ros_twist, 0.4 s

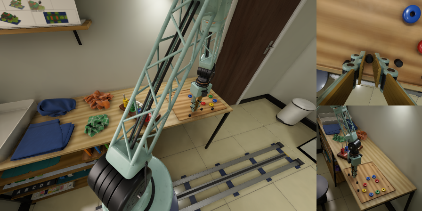R -534 -416 48, 0 0 -100, -100 -8 0, 18. Base. Head -108 44. Camera -45 132 727, -22 -69 -69, -95 31 0

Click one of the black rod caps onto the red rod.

twist: {linear: {x: 0.161, y: -0.008, z: 0.139}, angular: {x: 0.00, y: 0.00, z: 0.00}}
gripper: {position: 0.000}
cmd_vel: {linear: {x: 0.000, y: 0.000}, angular: {z: 0.000}}
head: {pan: 0.00, tilt: 0.00}
